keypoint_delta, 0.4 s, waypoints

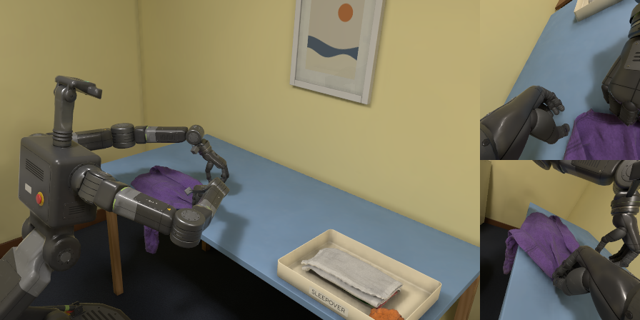R -151 918 1635, -24 94 24, -30 -31 90, 0, tips 14 39 125, 22 48 125, 2 48 126, -13 47 121, -28 49 109. L -76 864 1757, -7 100 0, -99 -7 9, 27, tips 15 -26 124, 21 -67 125, 4 -68 125, -12 -67 122, -27 -70 109. Base. Camera 1721, 1 40 92, 100 -3 0

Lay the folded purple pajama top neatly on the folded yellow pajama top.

R500500500t505534484i497482491m503490494r500501500l500501500 L471474506484499509527500495t500513500i500487501m500488500r500489500l500489500 B500500500
